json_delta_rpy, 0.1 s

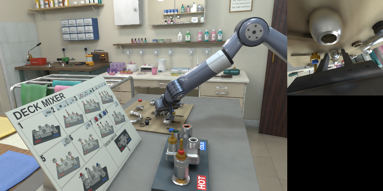R 736 -44 27, 45 -54 -71, 77 63 1, 41. Base. Camera 473 920 416, 33 -90 -28, -94 -33 -4

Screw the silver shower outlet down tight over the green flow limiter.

{"arm": {"position": {"x": 0.1, "y": -0.5, "z": 0.0}, "grip": 0.01}}
